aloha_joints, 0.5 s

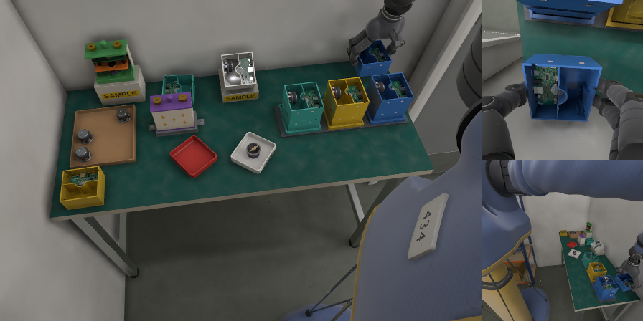R joints 84 122 -121 106 -47 -13 45, 147 -889 96, 6 -15 -99, 91 42 0, 92, tips 0 -60 177, 15 54 178, -15 54 178. Torso joints 893. Base. Camera 286 126 980, 15 -50 -85, -96 -27 -1
[1.461, 2.133, -2.115, 1.848, -0.825, -0.229, 0.782, 0.61, 0.000, -0.060, 0.177, 0.015, 0.054, 0.178, -0.015, 0.054, 0.178, 0.893, 0.000, 0.000, 0.000]

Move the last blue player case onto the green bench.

[1.331, 2.197, -1.858, 2.067, -0.995, -0.178, 0.525, 0.51, 0.000, -0.049, 0.177, 0.015, 0.045, 0.178, -0.015, 0.046, 0.178, 0.893, 0.000, 0.000, 0.000]
